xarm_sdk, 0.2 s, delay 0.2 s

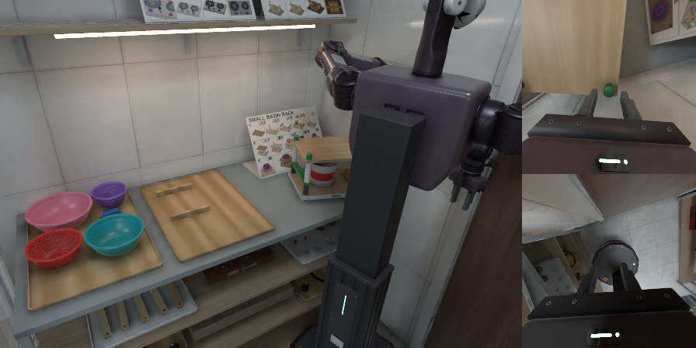R 340 -122 162, 0 -1 -100, -45 -89 0, 42. L 554 386 242, 1 -1 -100, 61 79 0, 42. Base. Camera -903 -322 823, 64 60 -48, 69 -72 2
right.set_servo_cartesian([339.7, -122.0, 162.2, 179.8, -0.4, -26.7])
right.set_gripper_position(325)
left.set_servo_cartesian([554.2, 385.9, 241.9, 180.0, 0.6, 142.2])
left.set_gripper_position(325)
base.move(0.0, 0.0, 0.0)

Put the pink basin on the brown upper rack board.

right.set_servo_cartesian([339.2, -122.0, 162.3, 179.8, -0.4, -26.7])
left.set_servo_cartesian([554.2, 386.2, 260.1, 180.0, 0.5, 142.3])
base.move(0.0, -0.1, 0.0)
